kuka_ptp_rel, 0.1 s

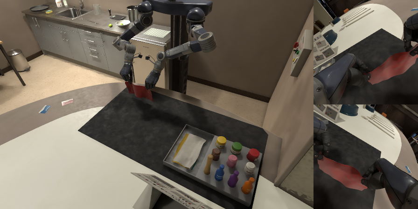R joints 46 53 -86 105 29 -72 58, 507 -94 151, 1 19 -98, 100 1 1, 0, tips 15 38 125, 16 52 126, 7 45 63, -10 43 56, -22 42 51. L joints 33 93 -116 104 43 -50 99, 508 68 152, 1 -19 -98, -100 1 -1, 0, tips 18 -40 123, 20 -53 125, 7 -45 63, -10 -43 56, -22 -42 51. Torso joints 792. Base. Camera 1405 709 989, -62 -40 -67, -51 86 -4

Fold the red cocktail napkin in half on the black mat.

R: PTP_REL {A1 0.03, A2 -0.12, A3 -0.08, A4 -0.43, A5 -0.05, A6 0.42, A7 -0.22}
L: PTP_REL {A1 -0.11, A2 -0.31, A3 -0.17, A4 -0.32, A5 -0.47, A6 0.01, A7 0.02}
